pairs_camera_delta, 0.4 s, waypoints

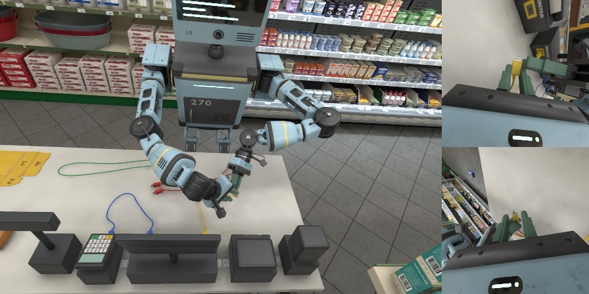R 42 179 863, 55 29 78, -65 74 17, 26. L 47 167 896, -30 94 -14, -53 -28 -80, 17. Base. Camera 1665, 9 -73 -68

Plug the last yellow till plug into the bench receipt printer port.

R: position x=-46 y=-15 z=-21 rotation rx=-4.9 ry=-1.8 rz=+11.6 grip=+11 | L: position x=+27 y=+18 z=-14 rotation rx=+4.2 ry=+11.9 rz=-2.2 grip=-16 | base forward=+0 left=+0 turn_left=+0.0
